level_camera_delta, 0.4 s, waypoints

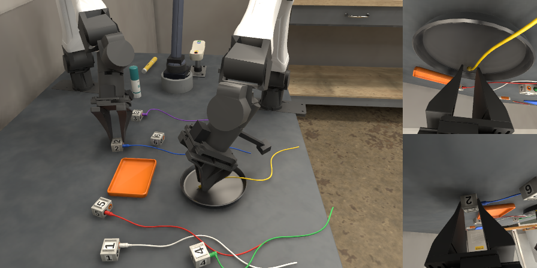R -204 443 621, 5 81 -58, 100 1 10, 24. L 5 444 468, -55 82 -16, 32 3 -95, 22. Camera 464, 0 57 82, 100 1 0

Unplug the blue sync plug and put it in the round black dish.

R500500500500500500490 L506491505503499499503
